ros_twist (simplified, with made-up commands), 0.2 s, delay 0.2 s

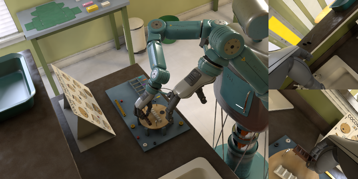R 541 -155 98, 3 0 -100, 100 -2 3, 10, tips 15 34 124, 21 59 125, 5 60 125. L 564 240 525, 0 0 -100, -100 0 0, 96, tips 15 12 123, 21 -106 124, 4 -106 125. Base. Camera 876 701 1137, -25 -69 -68, -89 44 -13

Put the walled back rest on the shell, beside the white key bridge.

right_twist: {linear: {x: 0.004, y: 0.000, z: -0.023}, angular: {x: 0.00, y: 0.00, z: 0.00}}
right_gripper: {position: 0.000}
right_thumb: {thumb_x: 0.000, thumb_y: 0.000, thumb_z: 0.000}
right_index: {index_x: 0.000, index_y: 0.000, index_z: 0.000}
right_middle: {middle_x: 0.000, middle_y: 0.000, middle_z: 0.000}
left_twist: {linear: {x: 0.000, y: 0.000, z: 0.000}, angular: {x: 0.00, y: 0.00, z: 0.00}}
left_gripper: {position: 0.096}
left_thumb: {thumb_x: 0.000, thumb_y: 0.000, thumb_z: 0.000}
left_index: {index_x: 0.000, index_y: 0.000, index_z: 0.000}
left_middle: {middle_x: 0.000, middle_y: 0.000, middle_z: 0.000}
cmd_vel: {linear: {x: 0.000, y: 0.000}, angular: {z: 0.00}}
